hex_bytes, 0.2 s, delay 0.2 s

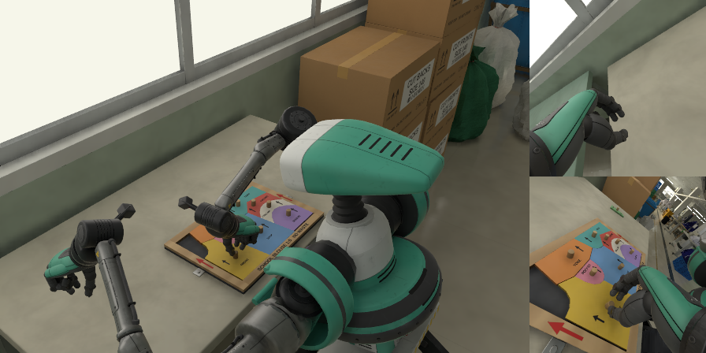R -60 841 934, -3 99 10, 58 -6 82, 16, tips 15 29 124, 24 59 126, 6 59 126, -10 43 57, -22 41 52. L -376 762 713, 1 100 -1, 93 -1 -36, 22, tips 15 -29 125, 24 -66 126, 6 -66 125, -10 -40 66, -22 -39 60. Base. Camera 891, 1 55 83, 100 -1 0

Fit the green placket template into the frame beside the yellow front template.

871A1A8058227ED719C397FF8267F98008008008008008008017F181F8017FE7F4800800800800800800C46800800800800800800800800800800800800800800800800800800
